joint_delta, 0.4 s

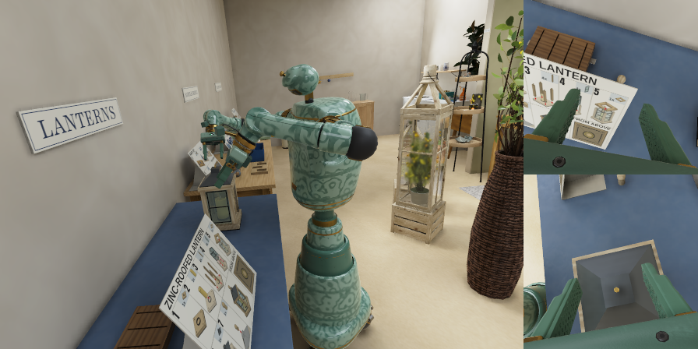R joints 84 47 -63 104 -108 91 -47, 494 -133 355, 15 57 -81, 97 -25 0, 66. L joints 120 77 -99 117 -122 80 10, 505 355 403, 64 -10 -76, -17 -98 -1, 65. Torso joints 380. Base. Camera 546 1191 689, -19 -93 -33, -97 24 -10

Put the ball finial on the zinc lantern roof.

R501497499499498500501500 L499501500498502498497500 B513552486
